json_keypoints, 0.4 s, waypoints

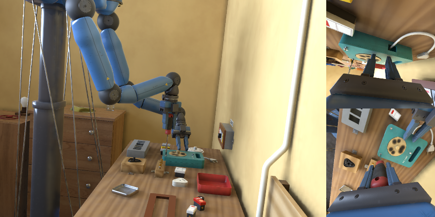R 450 49 190, 0 -1 -100, 81 59 0, 33. L 527 174 60, 19 -68 -70, 97 26 1, 29. Base. Camera 532 -1525 489, -7 99 -14, 99 9 9
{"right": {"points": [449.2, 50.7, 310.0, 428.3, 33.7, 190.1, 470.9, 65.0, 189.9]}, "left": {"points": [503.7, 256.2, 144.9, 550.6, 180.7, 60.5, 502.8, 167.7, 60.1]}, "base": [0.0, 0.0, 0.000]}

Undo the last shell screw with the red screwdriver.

{"right": {"points": [449.7, 50.9, 305.2, 441.5, 44.2, 185.2, 458.6, 54.8, 185.2]}, "left": {"points": [503.6, 255.9, 143.6, 550.4, 180.6, 59.0, 502.7, 167.7, 58.6]}, "base": [-0.1, 0.0, 0.000]}
